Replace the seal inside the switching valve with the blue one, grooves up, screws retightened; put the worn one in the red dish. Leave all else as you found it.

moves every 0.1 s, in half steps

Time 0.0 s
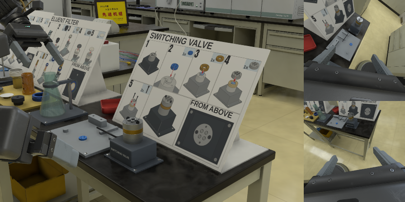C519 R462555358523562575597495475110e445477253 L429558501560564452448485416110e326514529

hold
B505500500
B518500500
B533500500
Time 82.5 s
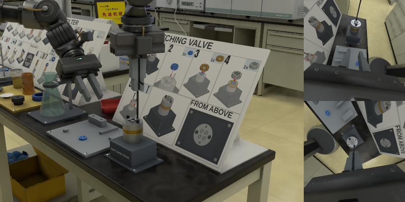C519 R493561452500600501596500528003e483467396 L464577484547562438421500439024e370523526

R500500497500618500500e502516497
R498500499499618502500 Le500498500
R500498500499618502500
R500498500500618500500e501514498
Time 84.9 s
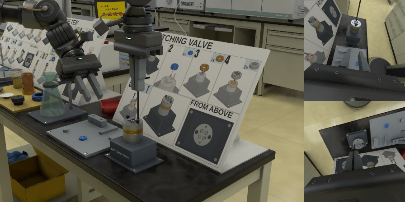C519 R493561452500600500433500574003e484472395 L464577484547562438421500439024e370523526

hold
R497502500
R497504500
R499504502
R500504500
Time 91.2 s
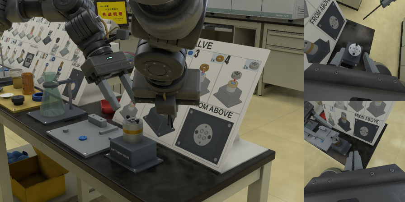C519 R510564421511571570599500485003e497489316 L487573459549577458435500424056e396521510

hold
R500500500
hold
hold
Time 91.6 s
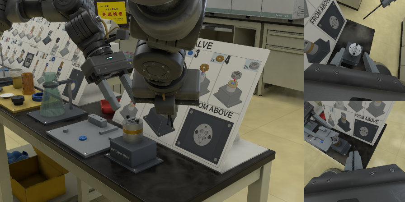C519 R510564422511571570599500485003e497489316 L487573459549577458435500424056e396521510

L505514494500500500464
L511526489500500500460
L510532490500500500460
L504526495
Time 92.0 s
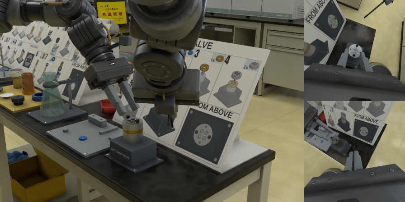C519 R510564421511571570599499485003e497489316 L488577458549577458435500424026e397523508

L498518499
hold
L500500500
L500498500500500500485
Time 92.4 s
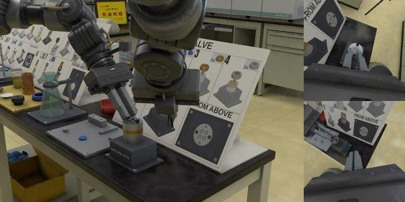C519 R510564421511571570599499485003e497489316 L488580458549577458435500424016e396524507

hold
hold
hold
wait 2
L502486501
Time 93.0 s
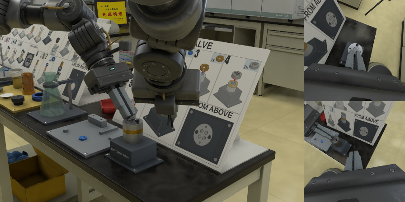C519 R510564421511571570599499485003e497489316 L488579458548577458435499424007e397524507

L502470501
L500456500
L499454502501498498500
L494462511500492500500
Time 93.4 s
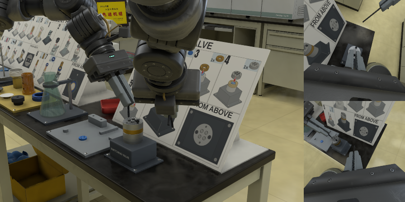C519 R510564421511571570599500485003e497489316 L488571458550577459436500423007e397520509

L487478523500484500500
L482492539500474500500
L478498551500466500500
L476502557500462500500
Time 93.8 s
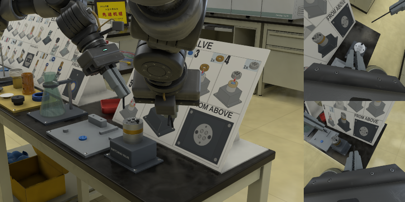C519 R510564422511571570599500485003e497489316 L485569467556577469452500412007e391522514

L475504556500462500500e455524519
L477508553500460500500
L477510553500460500500
L480514550500460500500
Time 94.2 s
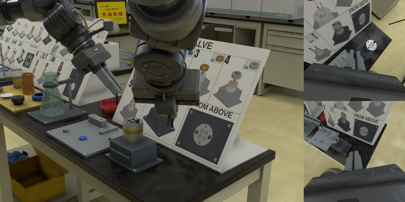C519 R510564421511571570599500485003e497489316 L480571478563577486478500402007e383526517

L480518550500462500500
L479518547500462500500
L479520547500460500500
L479520547500460500500
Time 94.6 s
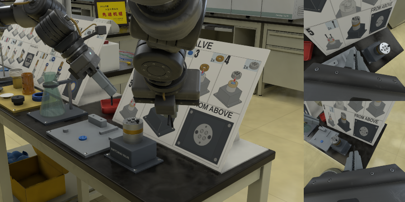C519 R510564421511571570599499485003e497489316 L476575487564577503506499400007e377529518

L478522549502460501500
L479520547503460500500
L478520546501462498500
L478520546500462500500
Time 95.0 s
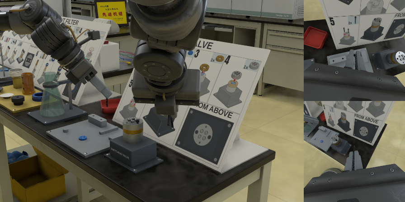C519 R510564421511571570599500485003e497489316 L471579497561576521533500406007e374533518

L478524546500462500500
L481534538500466500500
L484546531500474500500
L489544517500484500500
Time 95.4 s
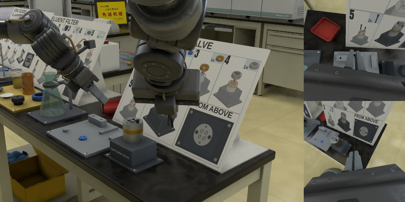C519 R510564421511571570599500485003e497489316 L467587505555577533553500415007e371536516

L495530506
L499516502
hold
L500500500
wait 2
L497502498
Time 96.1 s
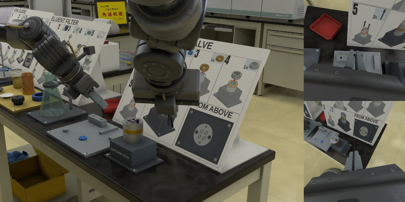C519 R510564421511571570599500485003e497489316 L467590505554577534554500416007e370536517

L494504495
L494506495
L497506498
L498506499
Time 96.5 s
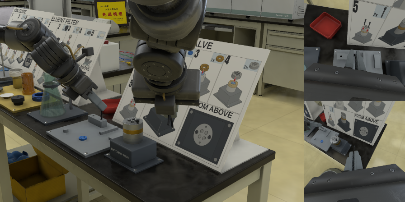C519 R510564421511571570599499485003e497489316 L466591504554577534554500416007e370536517

L500506500
hold
hold
hold
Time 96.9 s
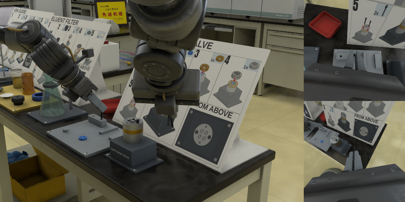C519 R510564421511571570599500485003e497489316 L466591504554577534553500415007e370536517

L500508500
L499516502
L499520502
L500518500500500500510
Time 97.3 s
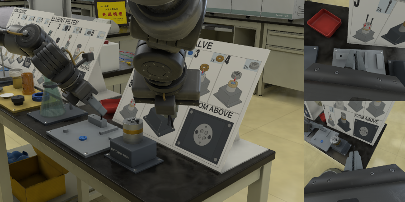C519 R510564421511571570599500485003e497489316 L466594504554577534554500416007e370536517

L500510497500500500509
hold
L500500500
hold
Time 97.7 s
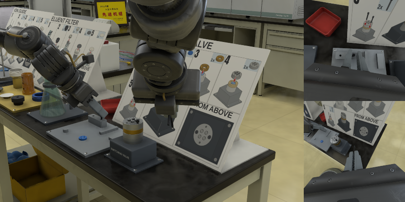C519 R510564421511571570599500485003e497489316 L466595504554577534554500416016e370536517

hold
hold
L500480500
L500460497500502500500
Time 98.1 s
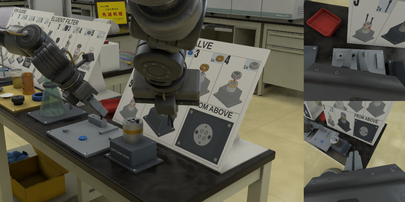C519 R510564422511571570599500485003e497489316 L466593504554577534554500416016e370536517

L510448480500514500500
L522448461500526500500
L530456447500536500500
R500500500 L534470443500540500500
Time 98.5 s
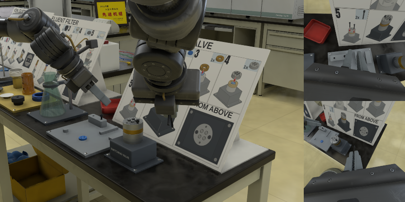C519 R510564421511571570599499485003e497489316 L471584496560577523536500407016e372534517

L533480440500540500500
L532480442500540500500
L531478440500542500500
L531478440500542500500
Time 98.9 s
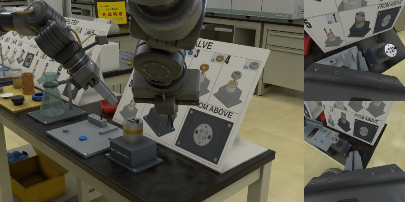C519 R510564422511571570599499485003e497489316 L477579484564577505508500400016e378531517

L531480440500540500500
L531480440500540500500
L529480439500542500500
L528484441500540500500
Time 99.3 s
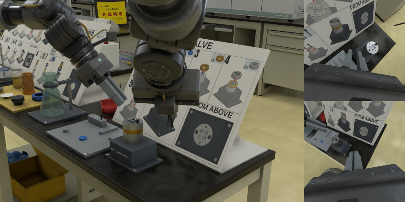C519 R510564422511571570599499485003e497489316 L484575472563577487479501402016e386527515

L528488441500540500500
L529492442500540500500
L529498442499540502500
L529504442499540502500
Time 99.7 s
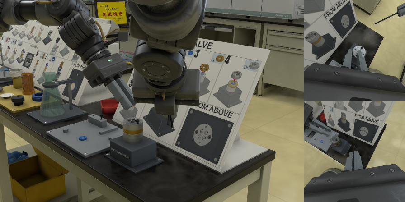C519 R510564422511571570599499485003e497489316 L490575460556577470453500412016e394522511

L528510443498540499500
L525514448498536499500
L516520467500524500500
L507522485
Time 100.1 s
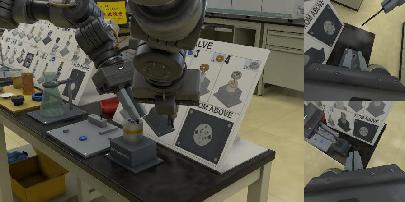C519 R510564421511571570599500485003e497489316 L494578451549577458435500424016e403519503

L498518499
hold
hold
L500498500500500500484
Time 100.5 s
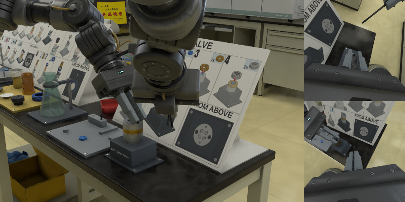C519 R510564422511571570599499485003e497489316 L494580451549577458435500424016e403520503

hold
hold
hold
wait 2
L500486500e498500499
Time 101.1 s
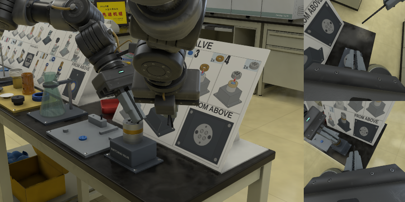C519 R510564422511571570599499485003e497489316 L494579451549577458435500424007e403520503

L500470500
L500456500
L499454502500498500500
L494464511500492500500
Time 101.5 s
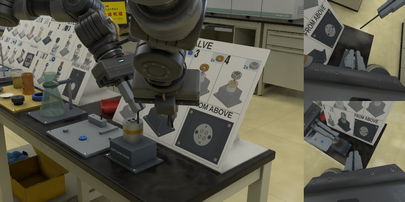C519 R510564421511571570599500485003e497489316 L494572451549577459435500424007e403518504

L487478523500484500500
L478488539500474500500
L471496551500466500500
L469502557500462500500
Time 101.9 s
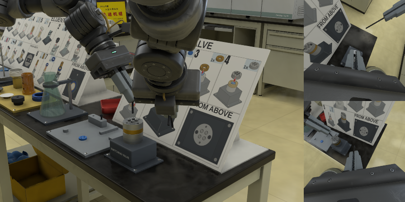C519 R510564421511571570599500485003e497489316 L490569458555577468449500414007e397519510

L468504558500460500500
L467508560500460500500
L465512562500460500500
L465516566500462500500
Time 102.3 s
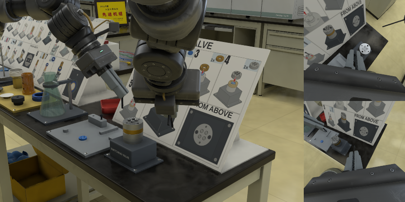C519 R510564421511571570599500485003e497489316 L483570470562577484475500403007e388523516

L462518569500460500500
L461520571500460500500
L461520571500460500500
L461520571500460500500
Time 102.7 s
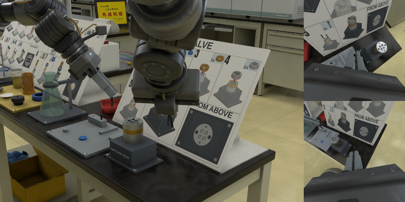C519 R510564422511571570599500485003e497489316 L476574485564577502503500400007e378527520

L459520570500460500500
L459520570500460500500
L459520570502462501500
L459520570502462501500
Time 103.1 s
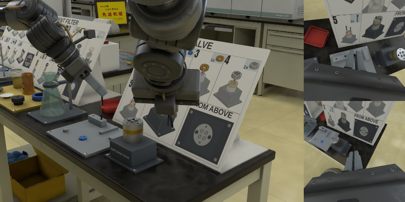C519 R510564422511571570599500485003e497489316 L467578499561577519531500405007e370529522

L459524567500462500500e466518502
L466536557501466498500
L474546543502476501500
L486544522502486501500
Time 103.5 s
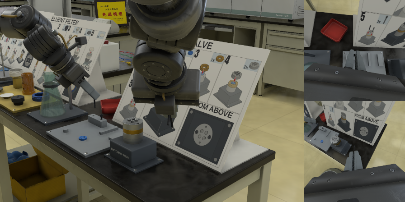C519 R510564422511571570599499485003e497489316 L460585511555577533551500414007e364532522

L494532508
L498516499
L500504500
hold
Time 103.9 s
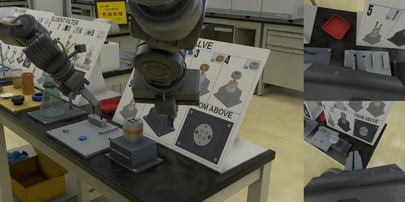C519 R510564421511571570599500485003e497489316 L460590512554577535554500416007e363533522

hold
hold
L500502500
L500504500
L500506500
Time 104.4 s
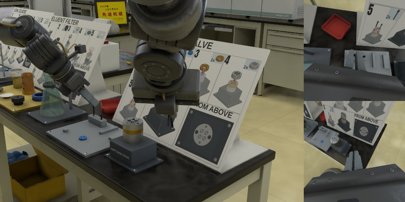C519 R510564422511571570599500485003e497489316 L460590512554577535554500416007e363533522

L500506500
L500506500
L498506499
hold
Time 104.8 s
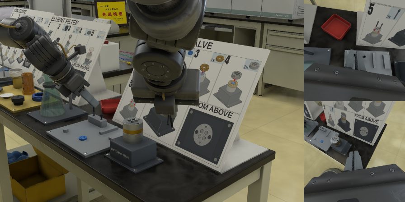C519 R510564421511571570599499485003e497489316 L460591512554576535554500416007e363533522

hold
L500500500
L498494499
hold
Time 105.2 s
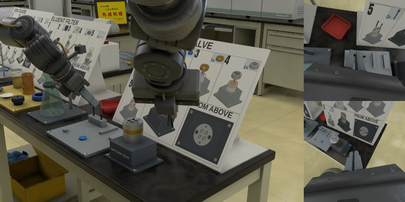C519 R510564422511571570599500485003e497489316 L460590512554577535554500416007e363533522

L498498499
L500504500
L500506500
L500506500
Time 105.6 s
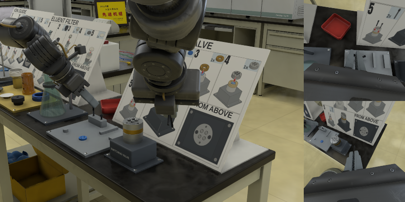C519 R510564422511571570599499485003e497489316 L460591512554577535554501416007e363533522

L500504500
hold
hold
L498500499
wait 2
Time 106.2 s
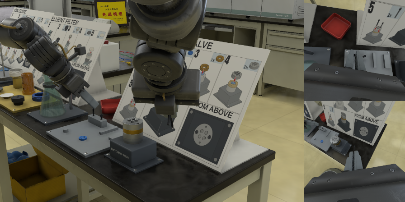C519 R510564422511571570599500485003e497489316 L460591512554577535554500416007e363533522

L500508500
L500518500
L500520500
L500518500500500500510
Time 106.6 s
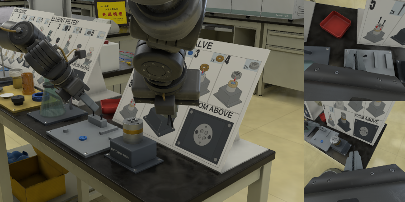C519 R510564422511571570599500485003e497489316 L460594512554577535554500416007e363533522

L500510500500500500509
hold
hold
hold
hold
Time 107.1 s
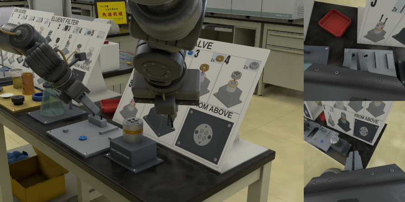C519 R510564422511571570599500485003e497489316 L460595512554577535554500416016e363533522

L499486502
L501470498500502500506
L513452480500506497500
L527446455500514497517
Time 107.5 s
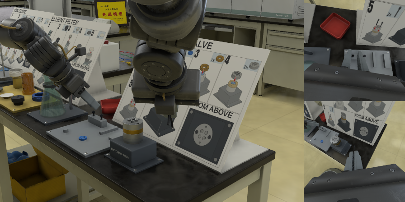C519 R510564422511571570599499485003e497489316 L460590511555577534552500415022e363533522

L542450429500520500500
L548464414500526500510
L553472405500528500500
L553472407500528500510
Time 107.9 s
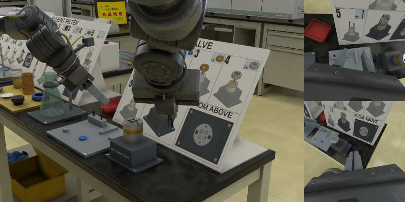C519 R510564421511571570599500485003e497489316 L470582494560576524537500407043e374533518

L555472406500528500500
L553472405500528500507
L553478405500528500500
L553484405501530498500
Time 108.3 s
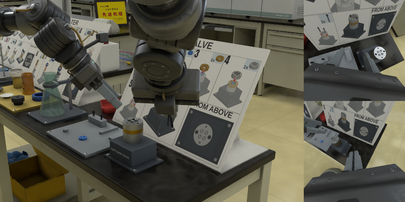C519 R510564422511571570599499485003e497489316 L481576475564576512518500402060e387531510

L553496405500532497500
L549506409498530499500
L534520436500522500500
L522530461500514500500
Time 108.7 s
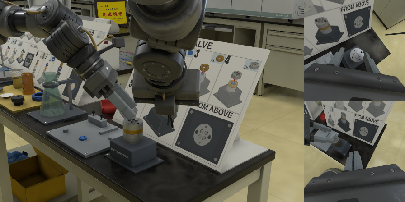C519 R510564421511571570599499485003e497489316 L491578457565576499498500400060e397529502

L508532486e497516488
L501526496498502499500
L497514500
hold
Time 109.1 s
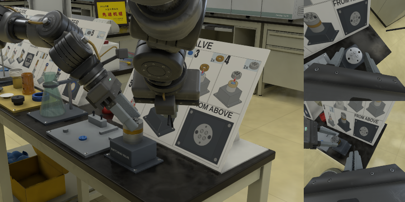C519 R510564422511571570599499485003e497489316 L492583455565576497495500400060e396532500

hold
L500500500500500500470
hold
hold
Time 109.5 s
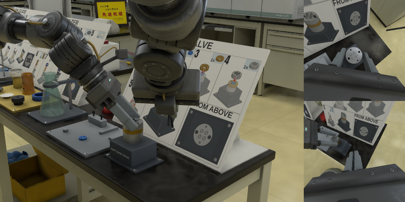C519 R510564421511571570599500485003e497489316 L492583455565576497495500400048e396532500

hold
hold
hold
L500492500
L500486500
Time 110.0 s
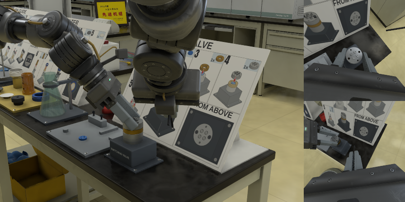C519 R510564422511571570599500485003e497489316 L492582455565576497495500400047e396532500

L500478500
L497476500
L488478506
L473482515
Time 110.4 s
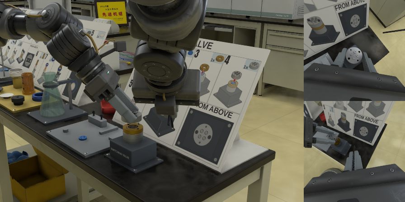C519 R510564421511571570599500485003e497489316 L490578456565576497495500400047e396530501

L447492530
L423504542
L414524547
L418544545
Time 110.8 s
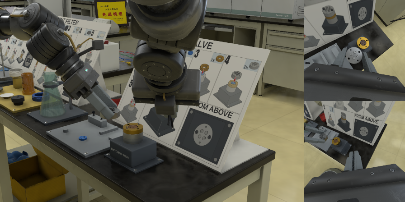C519 R510564422511571570599500485003e497489316 L475580464566575497495500400047e385532511

L437560533
L459564521
L480556510
L492548504
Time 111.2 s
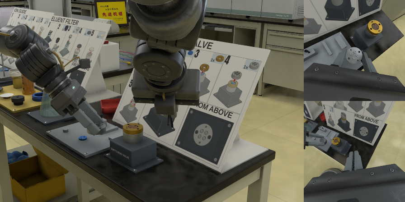C519 R510564422511571570599500485003e497489316 L468593468565576497495500400047e373537514

L499546502
L500544500
L497536500
L497526500
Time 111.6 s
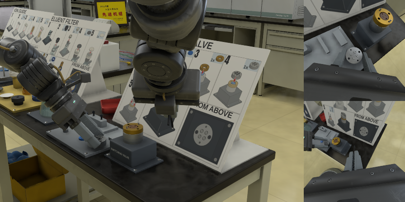C519 R510564422511571570599500485003e497489316 L468601468565576497495500400047e371540513

L498512499
L500502500
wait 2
L500500500500500500513
hold
